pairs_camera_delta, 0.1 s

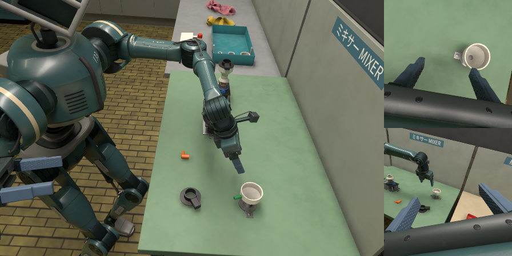R -262 85 515, 95 -10 29, 31 26 -91, 110. L 148 95 870, 38 70 60, -4 66 -75, 84. Base. Camera 775, 5 -75 -66

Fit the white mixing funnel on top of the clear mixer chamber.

R: position x=+0 y=+0 z=+0 rotation rx=+0.0 ry=+0.0 rz=-0.1 | L: position x=+10 y=+41 z=-32 rotation rx=-1.2 ry=+7.3 rz=+5.3 | base forward=+0 left=+0 turn_left=+0.0
